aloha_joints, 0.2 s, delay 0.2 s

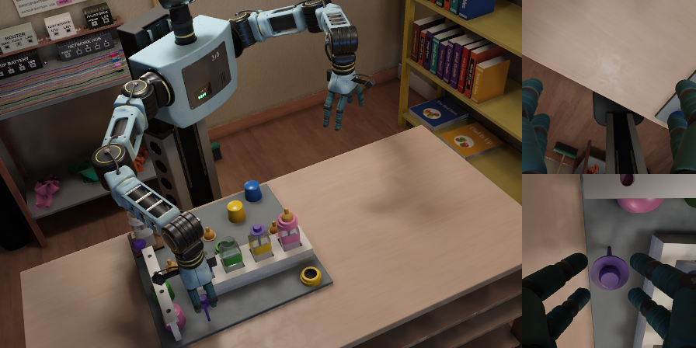R joints 84 62 -83 54 -94 90 22, 522 -536 108, 0 0 -100, -87 50 0, 36, tips 19 -26 131, 19 26 131, -19 26 131, -19 -26 131. L joints 106 21 -91 71 -77 100 -39, 539 91 254, 0 0 -100, 0 -100 0, 112, tips 19 66 131, 19 -66 131, -19 -66 131, -19 66 131. Torso joints 677. Base. Camera 1183 -988 1107, -52 56 -64, 79 60 -11
[1.851, 0.361, -1.580, 1.232, -1.353, 1.741, -0.683, 1.00, 0.019, 0.066, 0.131, 0.019, -0.066, 0.131, -0.019, -0.066, 0.131, -0.019, 0.066, 0.131, 1.465, 1.084, -1.442, 0.951, -1.633, 1.570, 0.385, 0.32, 0.019, -0.026, 0.131, 0.019, 0.026, 0.131, -0.019, 0.026, 0.131, -0.019, -0.026, 0.131, 0.677, 0.000, 0.000, 0.000]

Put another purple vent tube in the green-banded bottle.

[1.850, 0.362, -1.581, 1.234, -1.353, 1.739, -0.682, 1.00, 0.019, 0.066, 0.131, 0.019, -0.066, 0.131, -0.019, -0.066, 0.131, -0.019, 0.066, 0.131, 1.463, 1.084, -1.512, 0.947, -1.592, 1.512, 0.393, 0.21, 0.018, -0.019, 0.131, 0.019, 0.018, 0.131, -0.019, 0.019, 0.131, -0.019, -0.018, 0.131, 0.677, 0.000, 0.000, 0.000]
